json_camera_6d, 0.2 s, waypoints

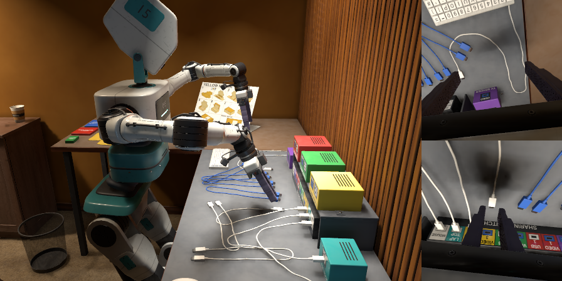R 218 194 1161, 51 83 21, 16 -33 93, 25. L 181 -82 1580, 22 93 29, 19 -33 93, 128. Base. Camera 634, -2 -94 -33
{"right": {"position": [0.218, 0.194, 1.161], "rotation": [-0.844, 0.443, 0.303, 0.160, -0.331, 0.930], "gripper": 0.025}, "left": {"position": [0.181, -0.082, 1.580], "rotation": [-0.957, 0.149, 0.249, 0.190, -0.329, 0.925], "gripper": 0.128}, "base": [0.000, 0.000, 0.000]}

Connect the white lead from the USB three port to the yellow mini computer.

{"right": {"position": [0.218, 0.195, 1.162], "rotation": [-0.845, 0.441, 0.302, 0.158, -0.332, 0.930], "gripper": 0.025}, "left": {"position": [0.181, -0.082, 1.580], "rotation": [-0.957, 0.150, 0.250, 0.190, -0.329, 0.925], "gripper": 0.128}, "base": [0.000, 0.000, 0.000]}
